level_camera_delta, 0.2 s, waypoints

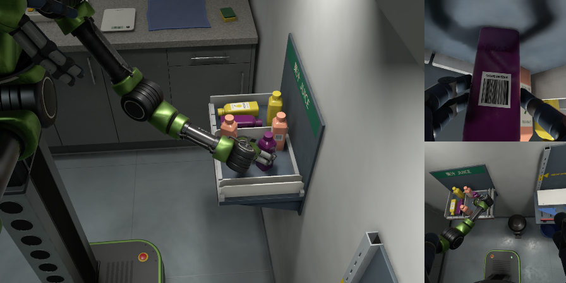R -234 386 590, 61 75 26, 20 17 -97, 126, tips 0 -75 146, 12 74 147, -12 74 147. L 182 1092 979, 62 65 44, -58 1 81, 44, tips 0 30 144, 12 -31 146, -12 -31 146. Base. Camera 2090, 0 73 69, 100 0 0

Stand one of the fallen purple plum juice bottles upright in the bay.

R500500500500500500500 L500500500500500500501t500510499i500489501m500490500
